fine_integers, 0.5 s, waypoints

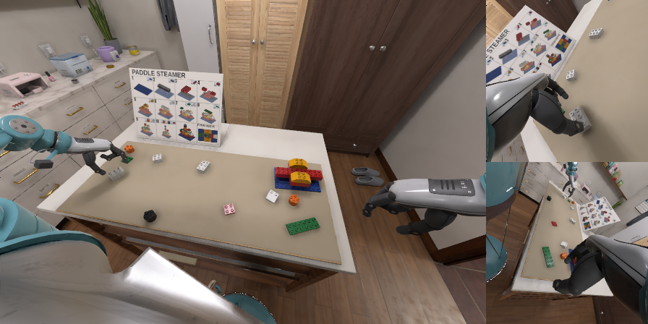R 399 -157 181, 0 0 -100, 17 99 0, 27, tips 15 18 124, 15 76 126, 6 44 74. L 287 625 65, 1 0 -100, -97 22 -1, 39, tips 15 -10 125, 16 -84 125, 6 -43 74. Base. Head 27 47. Camera 149 36 497, 61 31 -73, 45 -89 0
39910,-15682,18138,2666,31277,-31,2676,1522,1821,12385,1528,7618,12554,640,4376,7400,28692,62489,6545,-19542,24562,-119,3882,1524,-992,12472,1550,-8422,12531,624,-4326,7418,0,0,0,4668,8172

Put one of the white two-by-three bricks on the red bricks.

39932,-15704,18167,2665,31275,-40,2661,1529,1812,12386,1530,7649,12507,641,4368,7324,28133,63620,5617,-19412,24645,71,3880,1455,-1012,12472,1553,-8428,12528,625,-4328,7430,-9,18,0,4642,8180
